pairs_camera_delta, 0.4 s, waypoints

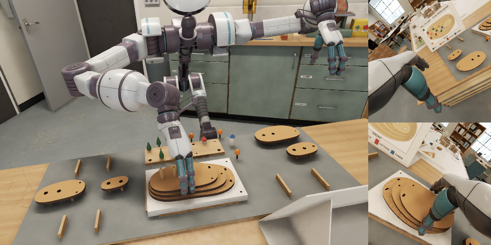R 0 159 794, 9 87 49, 21 47 -86, 119, tips 21 -13 152, 30 128 154, 6 129 155. L 562 -231 1014, 6 86 51, -15 -50 85, 119, tips 21 14 152, 30 -130 154, 6 -130 154. Base. Camera 1393, -6 -86 -51

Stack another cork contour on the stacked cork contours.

R: position x=+11 y=-29 z=-7 grip=-7 thumb thumb_x=+0 thumb_y=+5 thumb_z=+2 index index_x=+0 index_y=-4 index_z=+1 middle middle_x=+0 middle_y=-3 middle_z=+0 | base forward=+0 left=+0 turn_left=+0.0
